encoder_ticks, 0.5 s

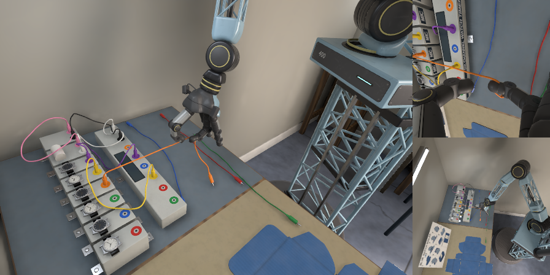R joints 18 49 24 127 29 -15 121, 650 70 128, 35 15 -92, -84 -38 -39, 24, tips 0 -25 158, 30 124 157, 0 22 160, -30 125 157. Torso joints 694. Base. Camera 756 662 612, -22 -76 -61, -97 21 9
2255,2603,2323,3488,2379,1875,3423,24,0,-25,158,30,124,157,0,22,160,-30,125,157,694,0,0,2048

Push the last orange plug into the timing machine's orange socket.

2282,2612,2344,3499,2349,1848,3450,27,0,-25,158,30,125,157,0,25,160,-30,125,156,694,0,0,2048
